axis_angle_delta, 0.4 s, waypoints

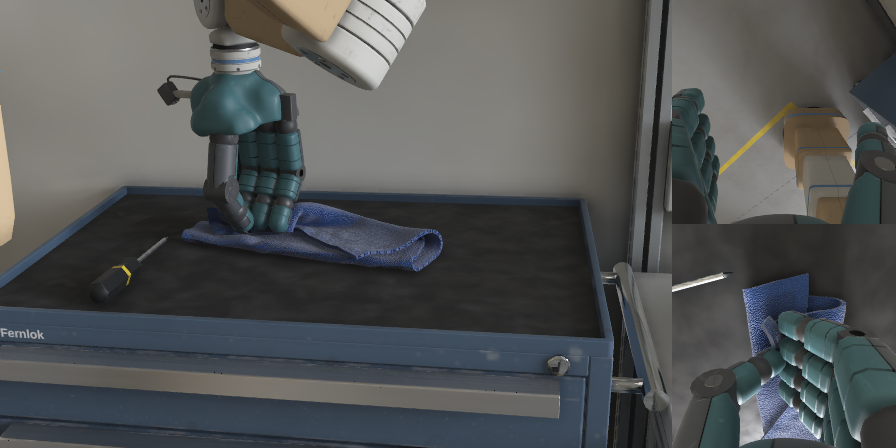R 429 -588 41, 0 -1 -100, 48 -88 1, 0, tips 0 -12 179, 43 5 183, 14 5 183, -14 5 183, -43 5 183. L 653 241 98, 0 0 -100, 0 -100 0, 156, tips 0 97 180, 43 -93 183, 14 -93 183, -14 -93 183, -43 -93 183. Camera -586 -41 407, 79 -53 -32, -56 -82 -3

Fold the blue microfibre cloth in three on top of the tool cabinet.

right position: -2.5 -0.4 -0.1; rotation: 0.60 -0.43 -0.67 0.7; thumb: 0.0 2.7 -1.5; index: 0.0 -1.2 -0.6; middle: 0.0 -1.2 -0.6; ring: 0.0 -1.2 -0.6; little: 0.0 -1.2 -0.6
left position: 0.0 0.0 0.0; rotation: -0.42 -0.89 0.16 0.1
